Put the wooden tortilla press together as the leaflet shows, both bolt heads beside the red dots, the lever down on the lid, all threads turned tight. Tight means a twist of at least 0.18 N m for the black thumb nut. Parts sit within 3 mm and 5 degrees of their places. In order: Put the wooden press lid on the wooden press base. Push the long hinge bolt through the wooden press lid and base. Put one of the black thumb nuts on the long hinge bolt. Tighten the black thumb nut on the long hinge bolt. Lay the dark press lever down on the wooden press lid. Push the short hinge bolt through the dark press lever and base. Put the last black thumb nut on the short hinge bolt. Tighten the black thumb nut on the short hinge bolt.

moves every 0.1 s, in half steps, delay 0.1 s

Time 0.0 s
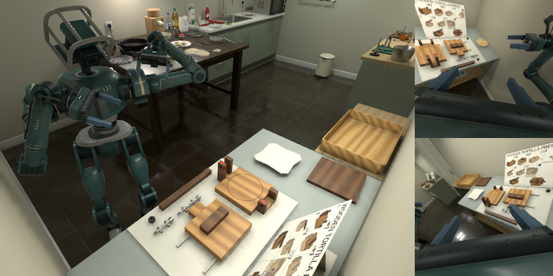C536 R423608435592539507499519402110e340653420 L444601499502550414402486489110e488626575

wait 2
L504502496
L509504491502500502500
L514506484502500504500
L520508478505500506500
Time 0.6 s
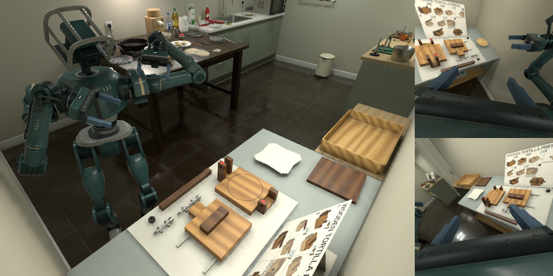C536 R423608435592539507499519402110e340653420 L445601498502551414402485489110e488626574

L523514473505500506500e508514481
Re500500500 L526520467507500505500e513518470
L530526460509500507500e512518466
L531530454511500507500e512518466
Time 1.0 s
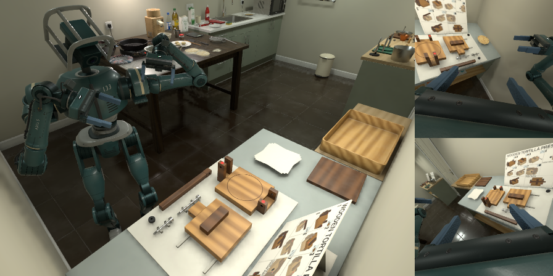C536 R423608435592539507499519402110e340653420 L450605492500555417402481488110e490629570

L528538448513502505500e512520466
L526544445514502502500e512516460
L524552443516502500500e511518454
L519558441516504498500e509520457
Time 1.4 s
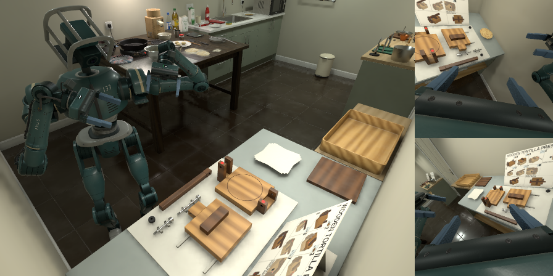C536 R423608435592539507499519402110e340653420 L457614480496563423403479487110e492633563

L514564442518504498500e507516455
L508564445518504496500e507514457
L504566447517506492500e505512457
L501568452519508490500e505512457
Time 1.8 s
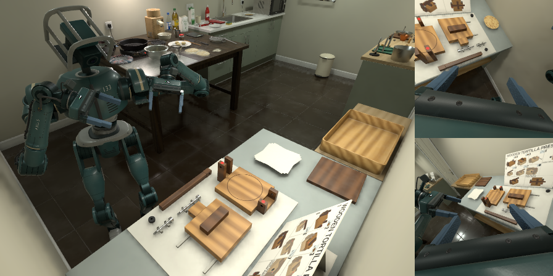C536 R423608435592539507499519402110e340653420 L460630467496574433402484489110e494638550

L497566458519508490500e501504456
L496562462517506490500e502504464
L494556468513506488500e501506470
L495550476513506488500e501504474
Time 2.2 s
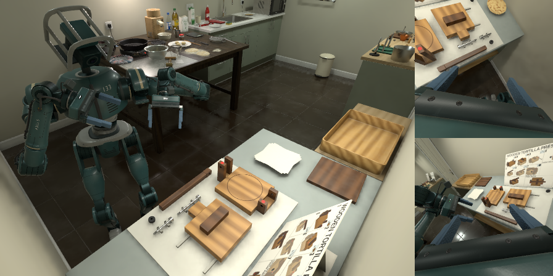C536 R423608435592539507499519402110e340653420 L459642459498582443401492492110e495638543

L494542481511506491500e499500476
L496534484509504493500e500500482
L497524490506502495500
L498514496504502496500
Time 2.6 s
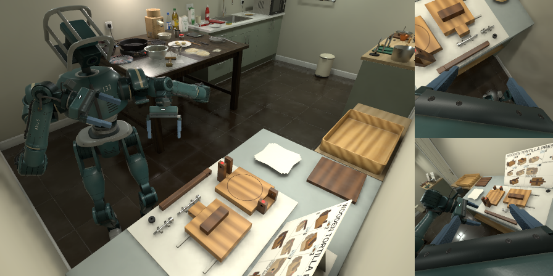C536 R423608435592539507499519402110e340653420 L458651455501586450400499496110e495639537

hold
hold
hold
R500496500 L500496500
R500484500e500484500 L500484500e500484502
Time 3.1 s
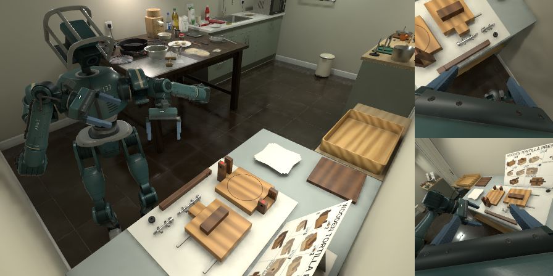C536 R423608435592539507499519402110e340653420 L458652455502587450400500497110e495639537

R500468500e500468500 L500468500e500466504
R500454500e500454500 L500454500e500454502
R500448500e502448498 L500448500e500452498
R500450500e502450498 L500448498e500454498
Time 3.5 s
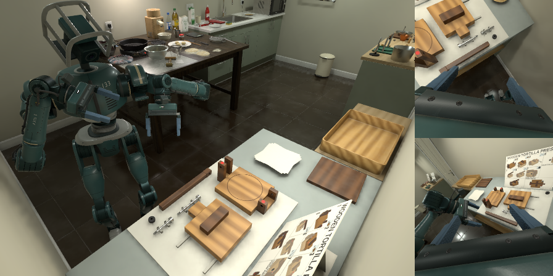C536 R423602435592539507499519402110e340647420 L458646455502587450400500496110e495633537

R500456500e502456500 L500454500e500458500
R500462500e500462500 L500462500e500460502
R500472500e496472502 L500474500e501466506
hold
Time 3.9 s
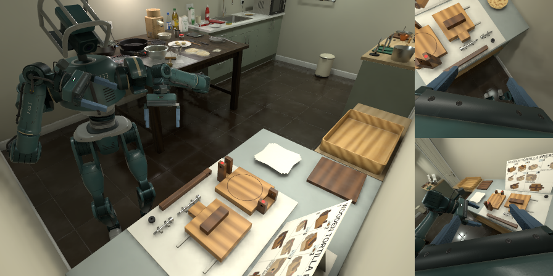C536 R423592435592539507499519402110e340637420 L458635455502587450400500497110e495623536

hold
hold
hold
hold
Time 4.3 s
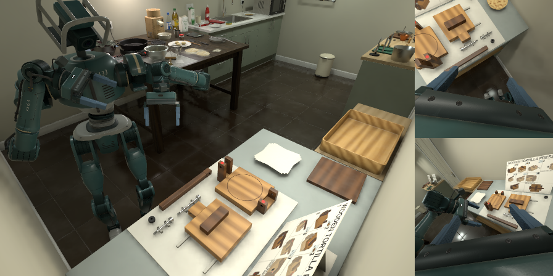C536 R423591435592539507499519402110e340636420 L458634455502587450400500496110e495621537

hold
B500502500
B501504500
B502507501
B503509501
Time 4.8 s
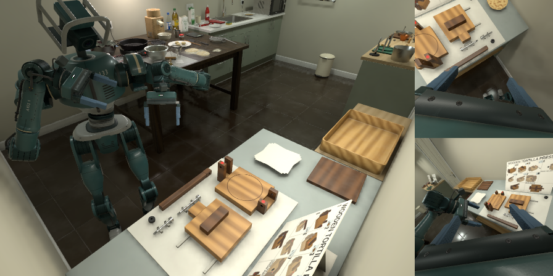C536 R424590435592539507499519402110e340635420 L458634455502587450400500496110e495621537

B503512501
B504515501
B504517501
B505519502
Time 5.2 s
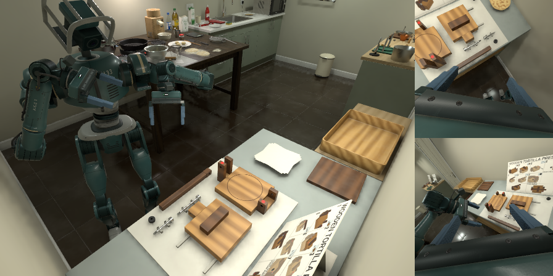C536 R429590436592539507500519402110e346635421 L464634456502587450400500496110e500621538

B506522502
B507524502
B507526502
B507528502
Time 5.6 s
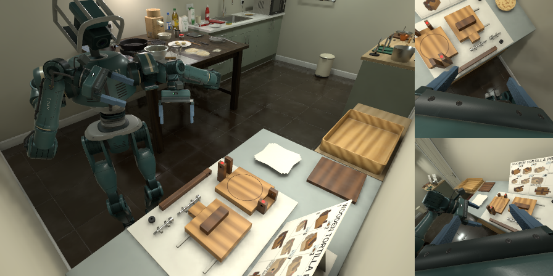C536 R439590438592539508500519402110e356635423 L473634459503587450400500496110e510621541

B507530502
B508532503
B509533503
B509534503
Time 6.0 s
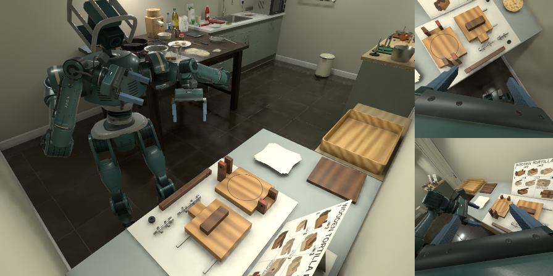C536 R452590442592539508501519402110e369635426 L487634463503587450400500495110e522621545

B509536503
B510537503
B510538503
B510539503
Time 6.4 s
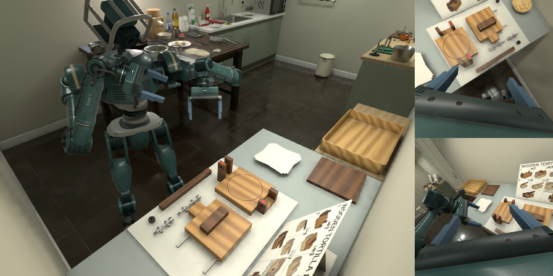C536 R468590446592539509502519402110e386635430 L503634467503587450400500494110e538621550

B510540503
B510540503
B511540504
B511540504
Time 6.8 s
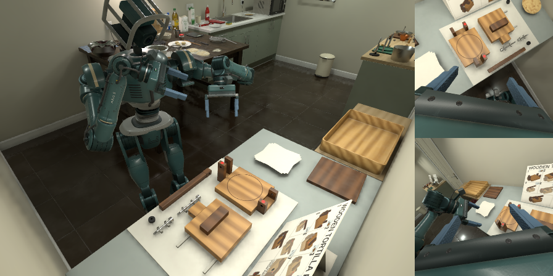C536 R489590452592539510503519402110e408635435 L523634473504587450400500493110e559621557

B511541503
B510541503
B510540503
B510539503
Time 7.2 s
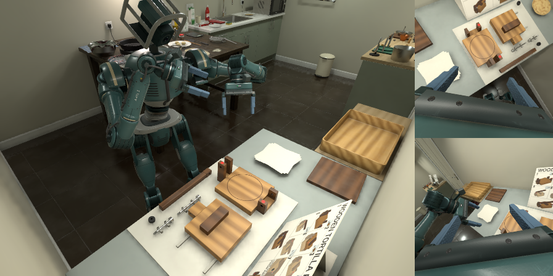C536 R505590456591539511504519402110e422635438 L539634478504587450400500492110e572621561

B510539503
B510538504
B510537503
B509535503
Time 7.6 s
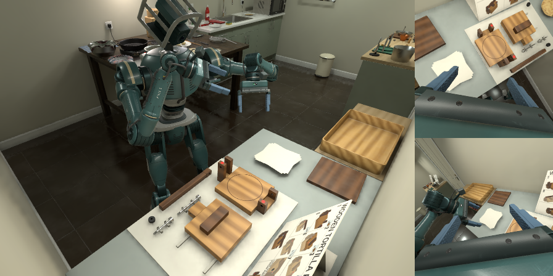C536 R523590462591539512505519402110e440635442 L556634484505587450400500491110e588621567

B509534503
B508533503
B508531502
B508529502
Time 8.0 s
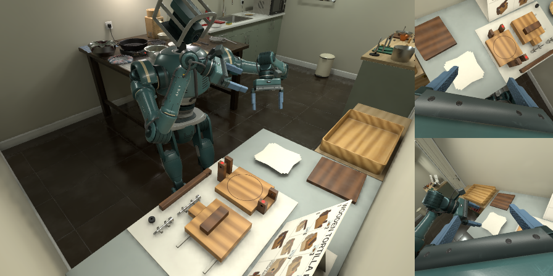C536 R538590466591539513506519402110e456635446 L572634489505587450400500490110e603621573

B507528502
B507526502
B506524502
B506521502
